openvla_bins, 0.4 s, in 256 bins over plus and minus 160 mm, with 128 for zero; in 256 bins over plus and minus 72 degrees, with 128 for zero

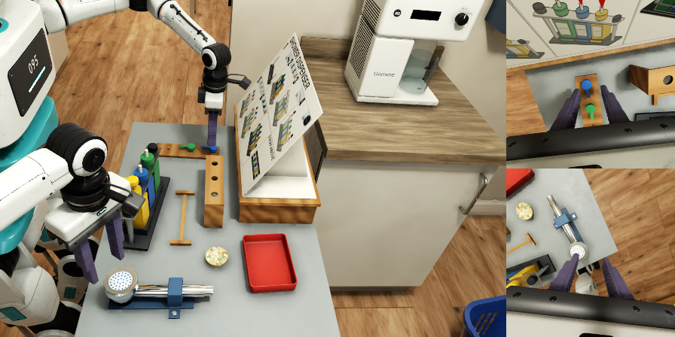R -264 169 722, -10 75 65, -52 52 -68, 50. L -124 -98 1229, -11 76 65, 4 65 -76, 44. Base. Camera 1638, 10 -75 -65

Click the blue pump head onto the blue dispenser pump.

128 128 128 128 128 128 101 130 132 140 128 128 128 88 128 128 128
